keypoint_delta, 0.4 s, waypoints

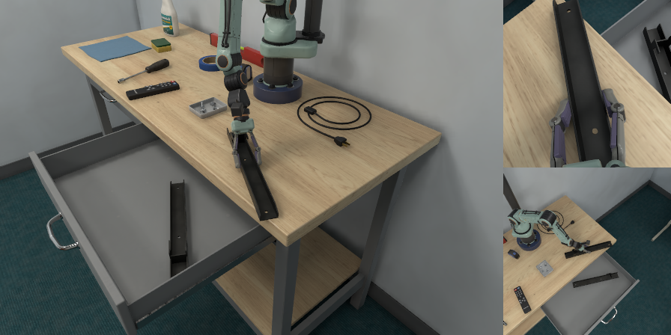R -13 533 734, 15 79 -60, -97 0 -24, 41. Camera 1435, 0 60 80, 100 1 0

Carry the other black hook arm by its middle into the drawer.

R500441500491500497510500502
